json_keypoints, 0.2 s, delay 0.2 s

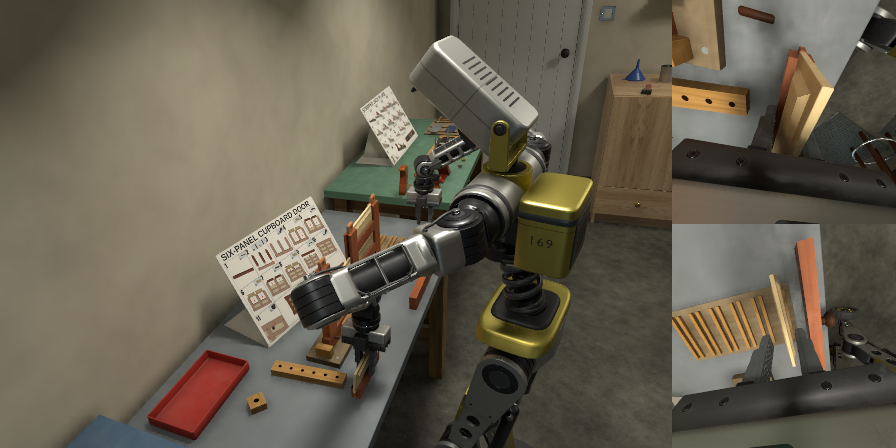R 416 -366 121, 0 -3 -100, -98 -21 0, 29. L 263 270 54, -4 17 -98, -98 -20 0, 21. Base. Camera -253 991 947, 54 -69 -48, -81 -57 -9
{"right": {"points": [415.6, -362.9, 240.9, 440.0, -361.1, 120.9, 392.1, -371.4, 121.0]}, "left": {"points": [267.4, 249.1, 172.6, 242.8, 265.6, 54.5, 283.3, 273.9, 54.5]}, "base": [0.0, 0.0, 0.000]}

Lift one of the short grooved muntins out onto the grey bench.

{"right": {"points": [415.5, -363.1, 240.5, 439.8, -361.2, 120.5, 392.0, -371.6, 120.6]}, "left": {"points": [266.7, 249.2, 149.2, 252.7, 267.6, 31.1, 272.3, 271.7, 31.1]}, "base": [-0.1, 0.0, 0.000]}
